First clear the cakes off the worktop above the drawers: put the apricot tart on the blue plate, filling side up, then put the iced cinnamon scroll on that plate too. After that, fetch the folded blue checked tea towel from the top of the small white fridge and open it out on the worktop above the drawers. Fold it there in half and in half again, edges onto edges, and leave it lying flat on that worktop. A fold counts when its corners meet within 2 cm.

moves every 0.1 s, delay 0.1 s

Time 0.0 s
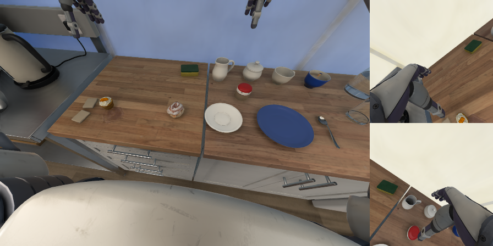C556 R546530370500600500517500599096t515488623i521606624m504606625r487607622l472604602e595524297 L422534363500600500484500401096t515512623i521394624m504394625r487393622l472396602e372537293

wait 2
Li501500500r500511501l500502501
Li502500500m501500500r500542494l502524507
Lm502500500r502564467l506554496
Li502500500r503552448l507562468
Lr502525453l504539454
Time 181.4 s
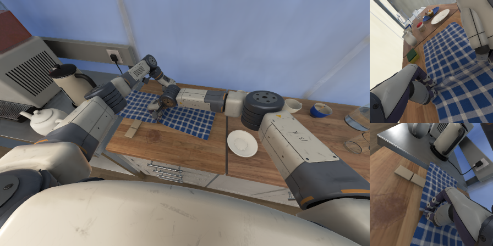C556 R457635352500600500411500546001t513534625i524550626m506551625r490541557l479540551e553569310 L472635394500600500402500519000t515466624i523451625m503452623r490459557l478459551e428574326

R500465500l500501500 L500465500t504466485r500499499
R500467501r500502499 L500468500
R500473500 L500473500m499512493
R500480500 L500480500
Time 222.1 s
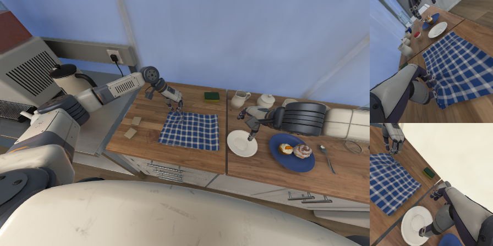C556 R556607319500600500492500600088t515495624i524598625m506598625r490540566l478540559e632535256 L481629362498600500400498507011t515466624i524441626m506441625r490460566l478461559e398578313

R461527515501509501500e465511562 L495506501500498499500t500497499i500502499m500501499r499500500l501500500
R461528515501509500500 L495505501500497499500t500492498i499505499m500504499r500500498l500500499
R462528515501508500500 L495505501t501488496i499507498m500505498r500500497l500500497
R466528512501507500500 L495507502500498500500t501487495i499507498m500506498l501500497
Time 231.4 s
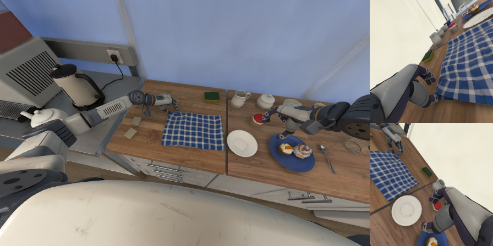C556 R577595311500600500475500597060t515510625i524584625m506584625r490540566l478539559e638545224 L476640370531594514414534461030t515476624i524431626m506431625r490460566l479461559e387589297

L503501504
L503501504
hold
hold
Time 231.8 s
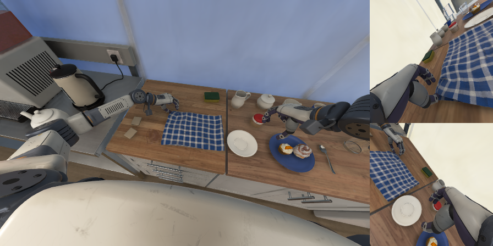C556 R577595311500600500475500597060t515510625i524584625m506584625r490540566l478539559e638545224 L478640372531594514414534461031t515476624i524431626m506431625r490460566l479461559e388590298

Lt499501501
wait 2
L500499500t499501500
L499494500
L499488501t499500500
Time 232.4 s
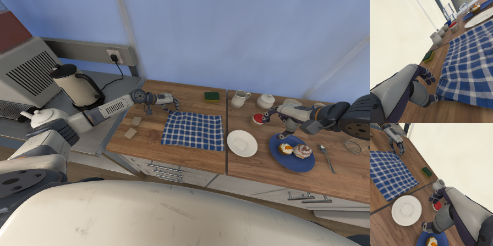C556 R577595311500600500475500597060t515510625i524584625m506584625r490540566l478539559e638545224 L478640372531594514414534461031t515476625i524431626m506431625r490460566l479461559e388590298

L498481501
L497479501t500499500
L497480500
L498487501
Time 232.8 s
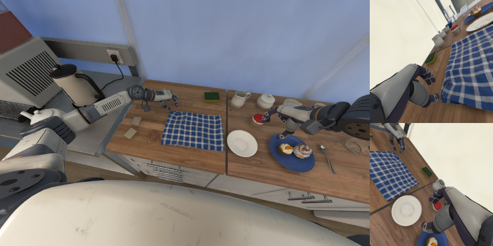C556 R577595311500600500475500597060t515510625i524584625m506584625r490540566l478539559e638545224 L477632372531594514414534461031t514476625i524431626m506431625r490460566l479461559e387587298

hold
L500499500
hold
hold
R494504505500501500500t500507500i500492500m500492500 L502501499500501500500
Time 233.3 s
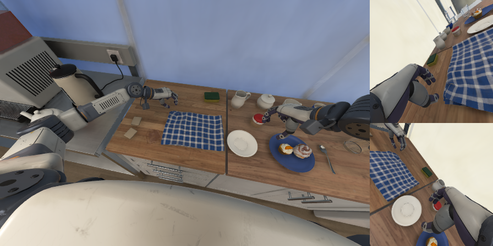C556 R577595311500600500475500597060t515510625i524584625m506584625r490540566l478539559e638545224 L477630372531594514414534461031t514476625i524431626m506431625r490460566l479461559e386586298

R487509512500503500500t500511500i500488500m500488500 L503501499500502500500
R479515520500504500500t500511500i500488500m500488500 L505501498500504500500
R473519526500505500500t500511500i500488500m500488500 L505501498500505500500
R467522529500506500500t500510500i500495500m500495500e488481565 L507501497500506500500
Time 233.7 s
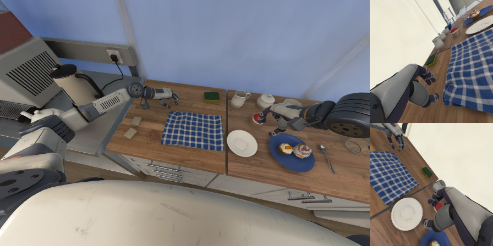C556 R573598315500600500478500598040t515519625i524574626m506574625r490540566l478539559e638541233 L478630372531594513413534464031t514476625i524431626m506431625r490460566l479461559e386586299

R465522531500506500500t500504500i500494500m500495500e483485568 L507501497500506500500
R465523531500506500500t500505500i500496500m500496500e477492567 L508501497500506500500
R466524531500507500500t500503499m500497500e474500563 L507502497501506500500
R466523531501507500500t500511497i499494498m500495498r500500498l501500498e472505558 L508501497500507499500
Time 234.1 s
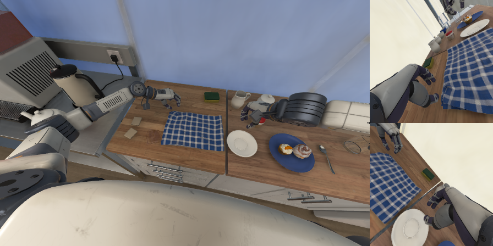C556 R562606325500600499485501599026t515526625i524567626m506567625r490540566l478539559e631536259 L480631370532594511411534470031t514476625i524431626m506431625r490460566l479461559e389588300

R465522532501507500500t500501500i500499500m500499500r500500501l501500500e467509556 L507500497500507499500
R466523531501506500500i500501500r500500501e466512550 L507501496500506500500
R466523530500506500500 L507502496500506500500
R471524527500506500500l500500501 L506502497500505500500
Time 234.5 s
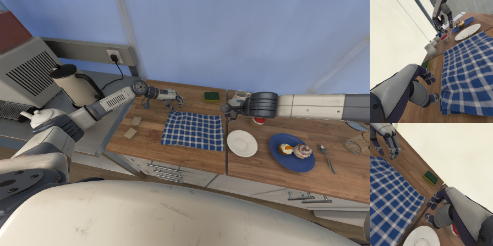C556 R548615337500600500494500600016t515532624i523562625m506563625r490540565l479539559e618539281 L483631369534594508409535478031t514476625i524431626m506431625r490460566l479461559e392589301

R476525524500506500500 L505504498500504500500
R483525518501505500500 L503505499
R488524513501505500500 L502506499500501500500
R493522510501504500500 L500507499
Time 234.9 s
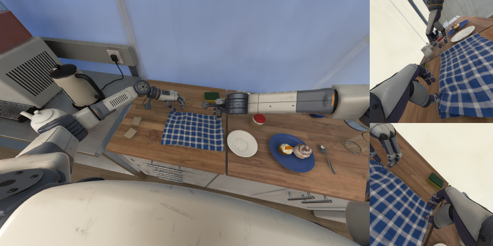C556 R536626348500600499503501600020t515529625i523564625m506564625r490540566l479539560e607545293 L485633368534594506407534484031t514476625i524431626m506431625r490460566l479461559e394590302

R494521509501504500500 L500507500
R495520508500503500500 L500508500
R496519506500503500500 L500509500
R498517504 L500510500
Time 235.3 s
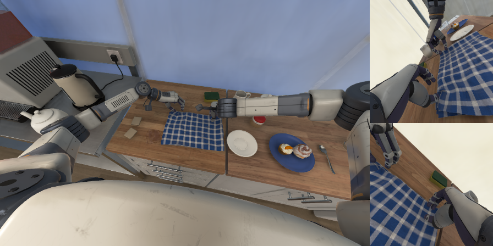C556 R533634352500600500508500600020t515529625i523564625m506564625r490540566l479539560e601552298 L485635368534594506407534485031t514476625i524431626m506431625r490460566l479461559e395592302

R499514501 L500510500
R500508500
R500503500
L500501500
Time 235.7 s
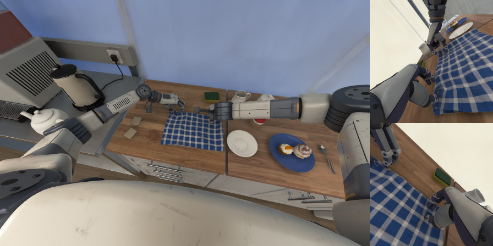C556 R533640353500600500510500600020t515529625i523564625m506564625r490540566l479539560e599556299 L485639368534594506407534485030t514476625i524431626m506431625r490460566l479461559e396593302

Lt501500499
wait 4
R500501500 L500501500
hold
R500502500 L500502500t501500501
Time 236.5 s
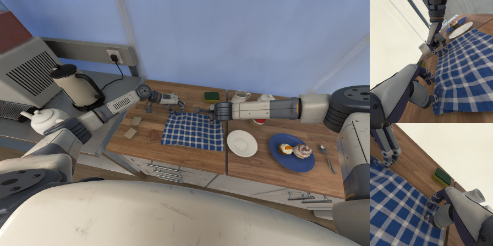C556 R533641353500600500510500600020t515529625i523564625m506564625r490540566l479539560e599556299 L485639368534594506407534485030t515476624i524431626m506431625r490460566l479461559e396593302

hold
R500502500
hold
R500502500
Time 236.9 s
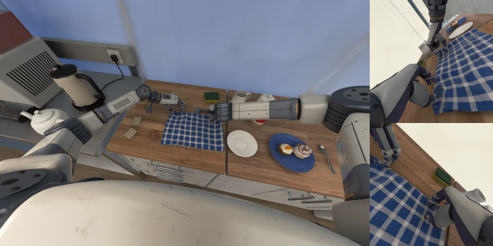C556 R533641353500600500510500600020t515529625i523564625m506564625r490540566l479539560e599556299 L485639368534594506407534485029t515475624i524431626m506431625r490460566l479461559e396593302

Lt501502500
hold
Lt500502500
hold
Lt500502501
Ri501500500m500501500 L499501500t500503501
L497501501
L494502502
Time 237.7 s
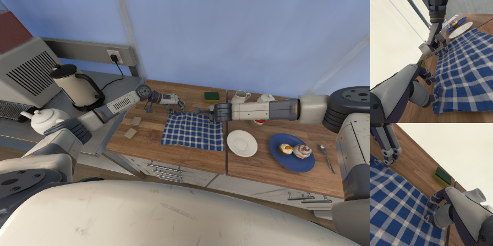C556 R533641353500600500510500600020t515529625i524564625m506564625r490540566l479539560e599556299 L485639368534594506407534485029t515475625i524431626m506431625r490460566l479461559e396593302

L493502502
R500501501 L493501502
L493501503t500504500
R500502500i499500500 L492502503
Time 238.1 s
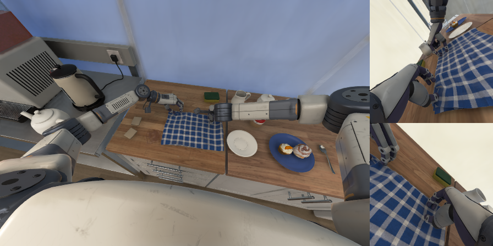C556 R533642353500600500510500600020t515529625i524564625m506565625r490540566l479539560e599556299 L483639369534594506407534485029t515474625i524431626m506431625r490460566l479461559e395593301

Rt499500500 L492501503t500504500
R500501500 L494501502t499505500
Ri500500501
hold
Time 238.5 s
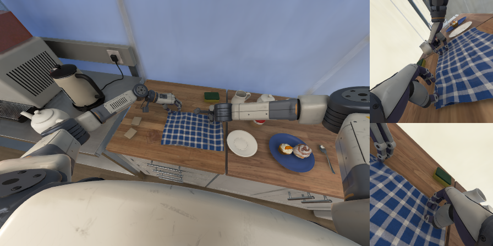C556 R533642353500600500510500600020t515529625i523564625m506564625r490540566l479539560e599556299 L481639369534594506407534485030t516475624i524431626m506431625r490460566l479461559e394593301

hold
Lt499504501
L500500501
L500496501t498504501
Ri500501499 L500492501
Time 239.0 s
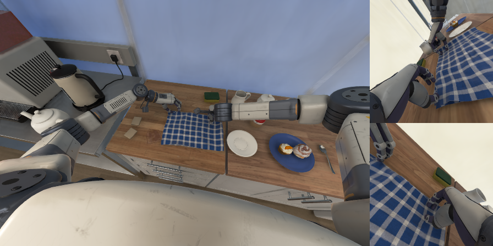C556 R533641353500600500510500600020t515529625i524564626m506565625r490540566l479539560e599556299 L481639370534594506407534484031t515476624i524431626m506431625r490460566l479461559e394593301

L503486505
L507483509t500498500
L510483511t501497500
L509486510
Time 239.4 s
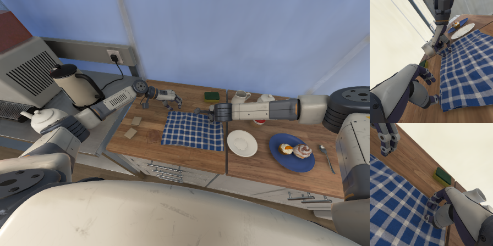C556 R533642353500600500510500600020t515529625i524564625m506565625r490540566l479539560e599556299 L482635371534594506407534484034t514479625i524431626m506431625r490460566l479461559e395591302

Rm500500501 L506491507t501498500
L502497503
Ri500500501
hold
hold
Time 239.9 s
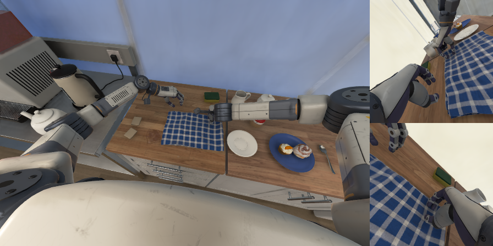C556 R533642353500600500510500600020t515529625i524564625m506564626r490540566l479539560e599556299 L484631374534594506407534485030t515476625i524431626m506431625r490460566l479461559e397590305

Rm501500500 L500507501
L500514501
Ri501501500 L501518500
L501517500
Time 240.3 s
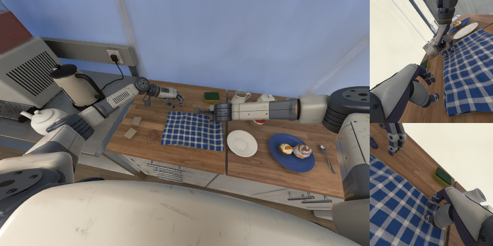C556 R533642353500600500510500600020t515529625i524564626m507564626r490540566l479539560e599556299 L484634374534594506407534485030t515476625i524431626m506431625r490460566l479461559e398591305

Rm500501500 L501514501
Ri500501500 L500511501
Rm499501500 L499507500
L500503500
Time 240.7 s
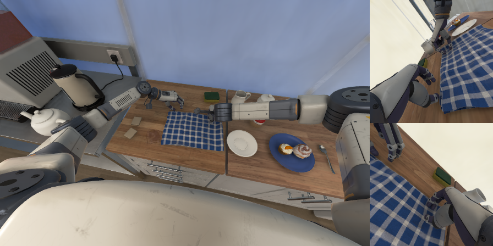C556 R533642353500600500510500600020t515529625i524564625m507564625r490540566l479539560e599556299 L484639374534594506407534485030t515476625i524431626m506431625r490460566l479461559e399594304

Rm499501500
hold
Rt500500499
hold
L500501500
hold
L500502500
Rt501504499i499498499m500498499r500500498l500500499
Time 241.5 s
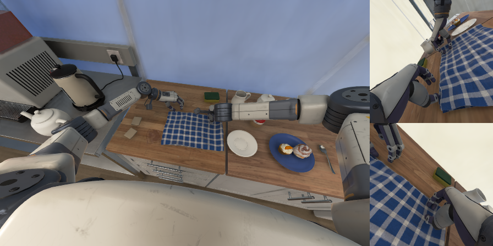C556 R533642353500600500510500600020t515529624i524564625m506565625r490540566l479539560e599556299 L484640374534594506407534485030t515476625i524431626m506431625r490460566l479461559e400594304

Rt501507499i499496499m500496499r500500497l500500497 L500502500
Rt501507499l501500497
Rt500505499i500497499r500500497 Lt500501500
Rt499494501i501503501m501503501r500500502l500500502
Ri501505501l500500502
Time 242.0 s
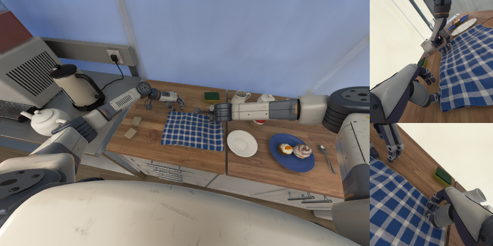C556 R533642353500600500510500600010t516536623i523561624m506561624r490540563l479539557e599556299 L484640374534594506407534485029t515475625i524431626m506431625r490460566l479461559e400594304

Ri501505502r500500502 Lt500502500
Rt500497501i501504501m500502501r500500501l500500501
Rt500499501i500503501m500502501
Lt500502500
R503502500
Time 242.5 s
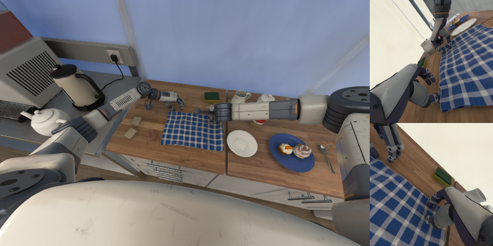C556 R533642353500600500510500600020t515529624i524564625m507564625r490540566l479539559e599556299 L484640374534594506407534485029t515475624i524431626m506431625r490460566l479461559e400594304

R505501500 L500502501
R507501499
R507502499m499500500
R507502499 Lt500503501
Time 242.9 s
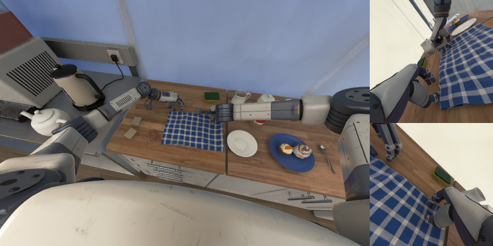C556 R534641353500600500510500600021t515529625i524566626m507565626r490540566l479539559e600556298 L484640374534594506407534485029t515474624i524431626m506431625r490460566l479461559e400595304

R507501500
Ri501500500 Lt500504501
Ri500499500
R501502500
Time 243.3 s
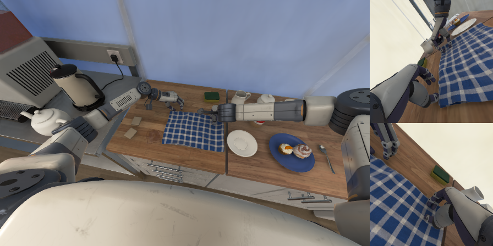C556 R536641353500600500510500600021t515529625i524566626m506565625r490540566l479539559e602556297 L484640374534594506407534485029t515475624i524431626m506431625r490460566l479461559e400594304

Rm501500500
hold
L500501500t500504501
Ri499499499 L500497500t500505501
L500492501
L501485503
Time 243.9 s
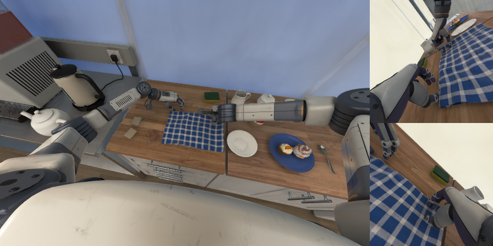C556 R536642353500600500510500600021t515529625i524565625m507565625r490540566l479539559e602556297 L484640374534594506407534485032t515477625i524431626m506431625r490460566l479461559e399594304

Ri500499500 L501480505t500499500
L501480506t500497499
R500501500 L501483506
L501489505
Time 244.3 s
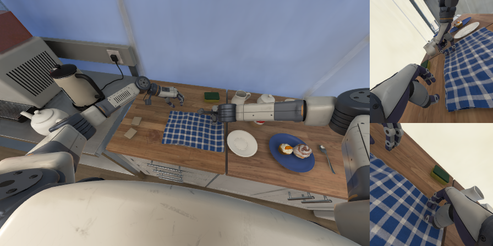C556 R536642353500600500510500600020t515529625i524564625m507564625r490540566l479539559e602556297 L484632376534594506407534485032t515477625i524431626m506431625r490460566l479461559e399592305

Lt500499500
hold
Rt500501499
hold
R500500500m499500501 L500500500
R500497500 L498495500
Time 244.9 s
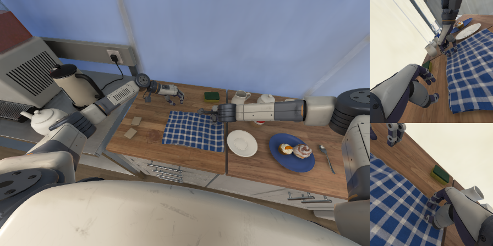C556 R536642353500600500510500600019t515530624i524564625m507564625r490540566l479539559e602556297 L484630377534594506407534485030t515476624i524431626m506431625r490460566l479461559e399591306

R500492500t500499501i500500501 L496490500
R502487500 L493484499500498501500
R503484499m500500499 L489481496499495503500
R506482499i500500499m501500499 L484476493498491505500
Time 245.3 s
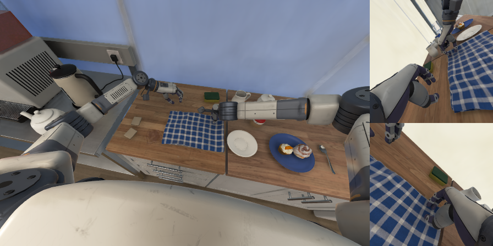C556 R537639352500600500510500600020t515529624i524564626m506564626r490540566l479539559e603554296 L483627376534594506407534484030t515476624i524431626m506431625r490460566l479461559e397589306

R508480499 L480472491498488507500
R509479498 L478470490498487507500e471472491
R511479497500499500500 L476471489497486507500
R514481494500496500500 L472472488497485507500
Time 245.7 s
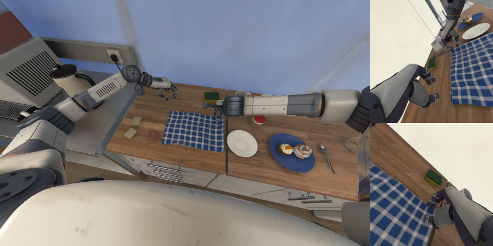C556 R540630352500600500510500600020t515529625i524564625m507564625r490540566l479539559e606549294 L474615373523597508409525467030t515476624i524431626m506431625r490460566l479461559e388581303

R518484492500492500500 L468475486496485507500
R521486489500490500500 L464478484496485506500
R523488488500488501500 L462480483495484506500
R524489488500488501500 L461481483495484506500
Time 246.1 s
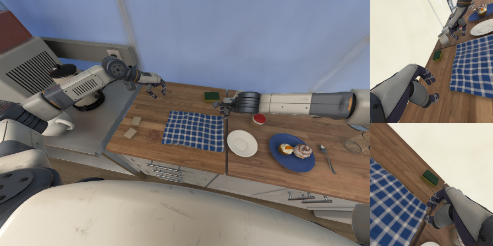C556 R546624349500600500501500600020t515529625i524564625m507564625r490540566l479539559e614544287 L463607368514599508415516450030t515476624i524431626m506431625r490460566l479461559e377571296

R524490488499487500500 L461482484495484506500
R523490489499488500500e518487473 L463483485495486506500
R521490490500489500500e515488475 L466484486496487506500
R517493492500492500500 L473488489497490505500
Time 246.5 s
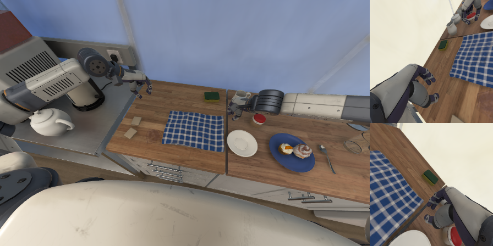C556 R556620344500600500482500598020t515529625i524564625m507564625r490540566l479539559e623540276 L445599360504600503428505431030t515476624i524431626m506431625r490460566l479461559e368562287

R511495494500494500500 L481491492497492503500
R506497497 L491496496
hold
hold
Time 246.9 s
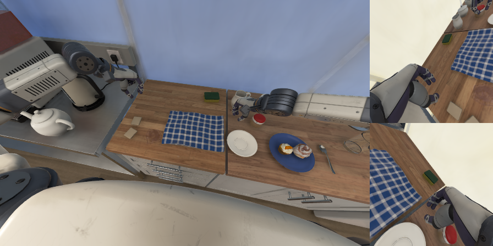C556 R560618342500600500475500597020t515529625i524564625m507564625r490540566l479539559e626538270 L439595357501600500435500424030t515476624i524431626m506431625r490460566l479461559e365558282

hold
L500500500
R502497497t500488499i500512500m500512500 L500499499t500512500i500488500m500488500
R506492491t500477499i500523500m500524500 L499498498t500520500i500480500m500480500
R511484484t500477499i500523500m500521500 L499497496
